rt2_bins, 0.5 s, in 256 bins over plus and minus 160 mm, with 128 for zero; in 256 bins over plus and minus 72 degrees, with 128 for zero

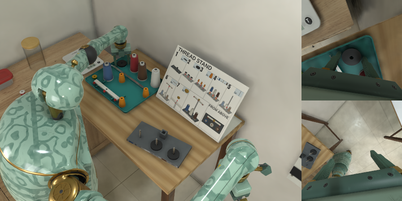R 530 -355 326, 0 0 -100, 0 -100 0, 110. L 432 702 18, 0 -1 -100, 99 -15 0, 64. Base. Camera 168 -726 1236, 20 65 -73, 96 -29 0

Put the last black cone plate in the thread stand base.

0 128 128 128 128 128 128 0 128 128 128 128 128 128 200 128 128 128
